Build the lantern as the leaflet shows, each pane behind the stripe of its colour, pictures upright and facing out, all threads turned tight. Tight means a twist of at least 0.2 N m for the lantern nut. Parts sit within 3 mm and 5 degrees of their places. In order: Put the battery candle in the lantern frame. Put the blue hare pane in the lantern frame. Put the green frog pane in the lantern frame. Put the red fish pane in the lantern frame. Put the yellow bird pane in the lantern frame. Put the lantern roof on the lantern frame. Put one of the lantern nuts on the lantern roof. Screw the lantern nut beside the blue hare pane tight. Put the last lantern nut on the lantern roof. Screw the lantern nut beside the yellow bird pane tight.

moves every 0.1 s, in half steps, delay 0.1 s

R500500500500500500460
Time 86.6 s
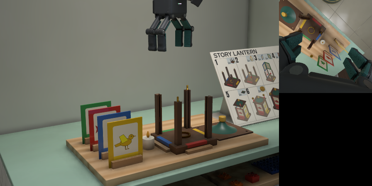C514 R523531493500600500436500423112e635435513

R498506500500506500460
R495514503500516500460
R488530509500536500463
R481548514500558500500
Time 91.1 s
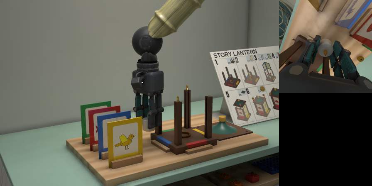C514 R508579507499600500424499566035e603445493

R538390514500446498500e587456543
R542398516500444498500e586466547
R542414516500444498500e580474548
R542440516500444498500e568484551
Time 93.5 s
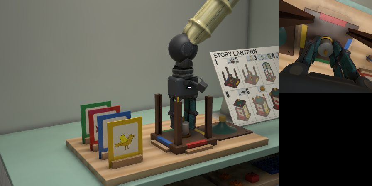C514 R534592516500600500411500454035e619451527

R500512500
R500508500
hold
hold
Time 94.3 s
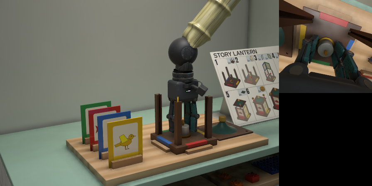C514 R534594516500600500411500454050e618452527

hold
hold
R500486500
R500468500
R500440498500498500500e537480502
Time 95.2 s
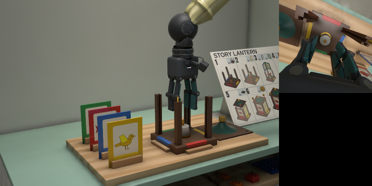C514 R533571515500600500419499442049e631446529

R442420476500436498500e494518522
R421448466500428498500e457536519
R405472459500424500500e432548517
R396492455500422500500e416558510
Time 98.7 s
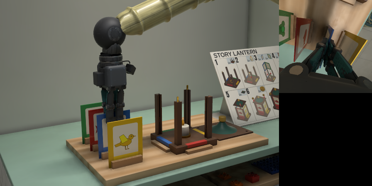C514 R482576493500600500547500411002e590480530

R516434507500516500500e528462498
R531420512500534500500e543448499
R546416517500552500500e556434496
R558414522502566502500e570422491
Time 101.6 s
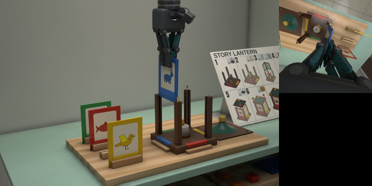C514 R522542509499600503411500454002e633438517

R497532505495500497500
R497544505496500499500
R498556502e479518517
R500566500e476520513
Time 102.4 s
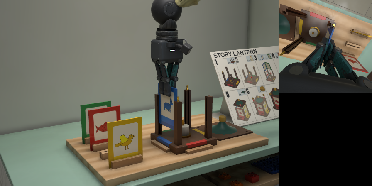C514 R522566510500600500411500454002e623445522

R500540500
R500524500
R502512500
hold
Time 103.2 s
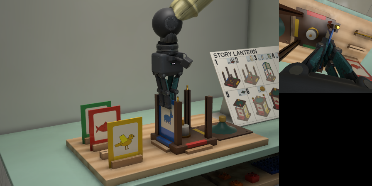C514 R522573510500600500411500454005e620447522

hold
R500500500
hold
hold
hold
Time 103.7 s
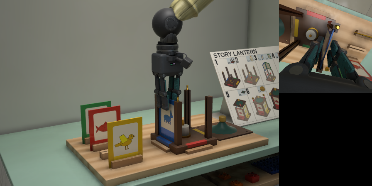C514 R522573510500600500411499454022e620447522

R500486500
R498470500500498500500
R496446501
R490434502500492500500e525488503
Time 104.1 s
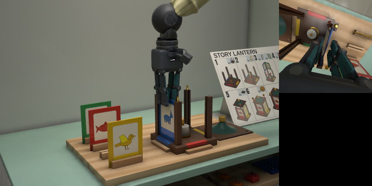C514 R521567510500600500412499453022e623445522

R473444506500478500500e506506517
R450466513500460500508e482530530
R421488521500438500500e453556541
R399498526500420500500e432576545
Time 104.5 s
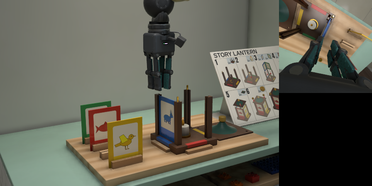C514 R511558512499600499429499430030e620451527

R387502528502410500500e421586541
R383502529502406500500e415594532
R383506529500406502500
R386510530500408502500
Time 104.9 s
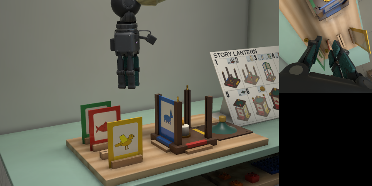C514 R487558518501600499489499401030e602471534

R397530526500416502500
R410546521502428502500e425592493
R436548516502448502500
R459538511500468502500
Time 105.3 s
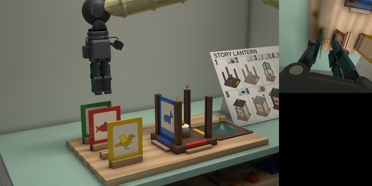C514 R468565523501600499540499408030e586489533

R482520502500484502500
hold
hold
R500500502
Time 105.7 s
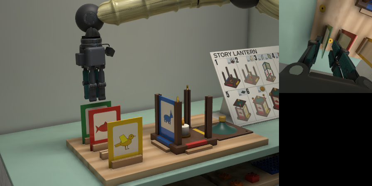C514 R466568524501600499547499412030e584492532

hold
hold
R500512500
R500524500500500502500
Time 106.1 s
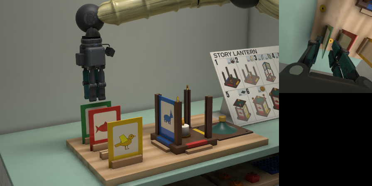C514 R466569524501600500547499412030e584492532

R500530500
R500530500
R500530498
R500530498
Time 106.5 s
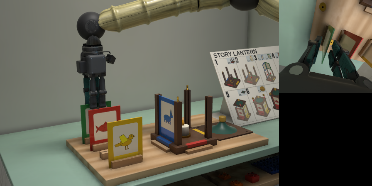C514 R466576524500600500547500412030e583494533

R500518500
hold
hold
R500500498500500500470
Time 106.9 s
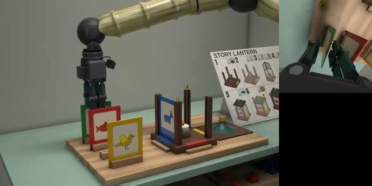C514 R466578524500600500547500412030e583495533

hold
hold
hold
hold
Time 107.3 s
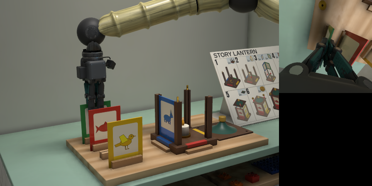C514 R466578524500600500547500412002e583495533

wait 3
R500486500
R500468500e506490501
R506438499500508500500e514474499
R513416501500518500500e521458493
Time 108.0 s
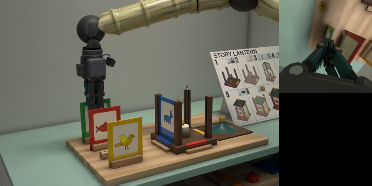C514 R466574524500600500546500411002e584492533

R525398501500536500500e530440489
R537390500500554500500e540426487
R547388502500570498500e548420486
R556390502500580498500e554416482
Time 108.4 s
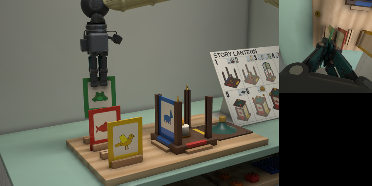C514 R472552524499600500516500401002e593477531

R556406502502584498500e553424481
R558424504502586498500
R558454502500584498500
R556476504500584498500
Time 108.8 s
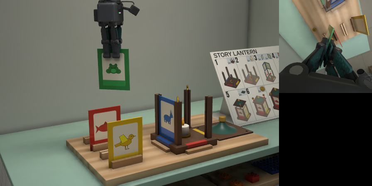C514 R484533525500600501455501411002e605461527

R556492504500586498500e545450480
R556496502502584498500e542452479
R558500502502584498500e543450470
R558498502502584500500e541450463
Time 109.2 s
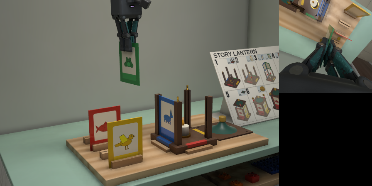C514 R496532526501600501411502454002e614450521

R556498502502584500500e540452459
R556498502502584500500e535454454
R556500504502586500500e534454448
R556498504504584499500e531458444
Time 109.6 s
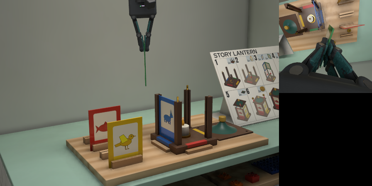C514 R508532527502600501401502516002e623440512

R556498502504584499500e528460439
R556500502504582499500e525462435
R551508501502574500500
R543520501502564500500
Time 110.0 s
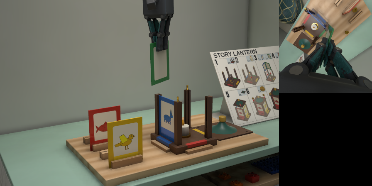C514 R520532528503600502429501570002e629432499

R531528502502546500500
R519528502502528500500
R509518502502514500500
hold
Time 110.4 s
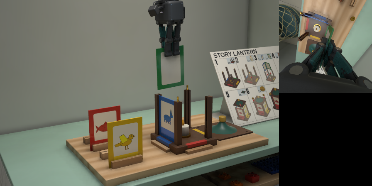C514 R526538528504600502453500588002e628430493

hold
hold
hold
R502502500498500498500
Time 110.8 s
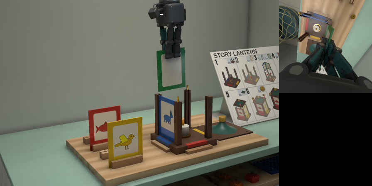C514 R526538528504600502454499589002e628430492

R503506497
R502508498
R500508498
R500508498e498504509
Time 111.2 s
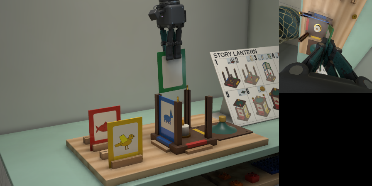C514 R527539528504600501454501589002e628431493

R498508498
R500508500
R502508500498500500500
R504514501498500502500
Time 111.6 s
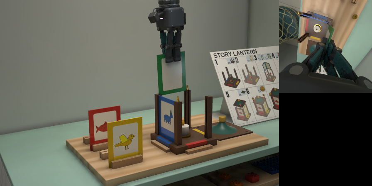C514 R527541528504600501454501589002e627431495

R505522503497500505500
R505532503497500505500
R505542503499500504500
R502556502
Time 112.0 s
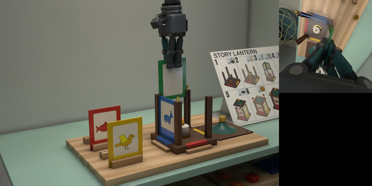C514 R528548528501600499454501589002e627432497

R500566500e477516517
R500570500
R500570500
R500562498
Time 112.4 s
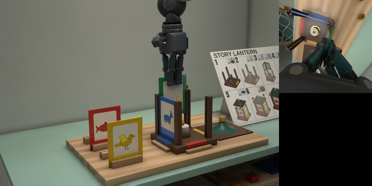C514 R528563528501600499454501589002e621436500

R500554498
R502540500e484514514
R500526500e493510514
R500510500e495504507
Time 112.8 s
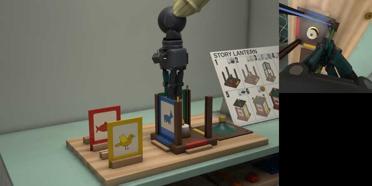C514 R528572528501600500454501589002e617439502

Re498500500
hold
hold
R500502500500500500516
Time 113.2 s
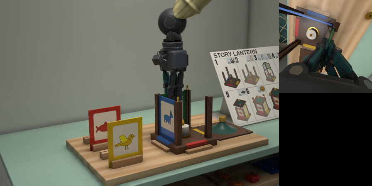C514 R528572528501600499454501589002e617439502

hold
hold
hold
hold
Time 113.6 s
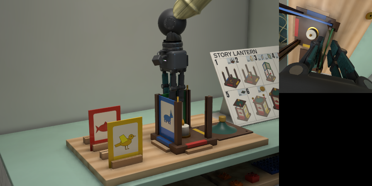C514 R528573528501600499454501589022e616439502

hold
hold
R500486500
R496468499
R480442492
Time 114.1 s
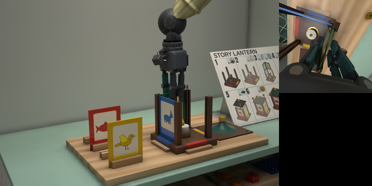C514 R527571529501600500454501589022e618438501

R460426486
R433428475e483502479
R409446466500500500508e459518480
R391472460e434534479
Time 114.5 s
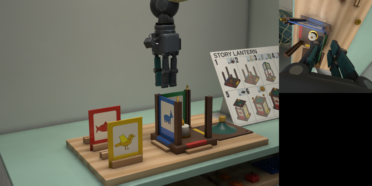C514 R517556524501600500454501589022e614438496

R385494457
R382510456
R383524458
R394546461e414570490
